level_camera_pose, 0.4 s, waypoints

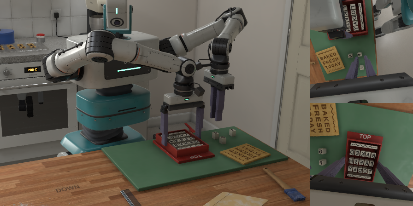R 109 629 1514, 0 100 0, -90 0 -44, 122. L 239 579 1619, 0 100 0, -44 0 90, 23. Base. Camera 677, 1 31 95, 100 -2 0
R527657629500600500410500456122 L560645655500600500456500590023 B500500500

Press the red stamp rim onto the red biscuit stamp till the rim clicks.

R527657629500600500410500456128
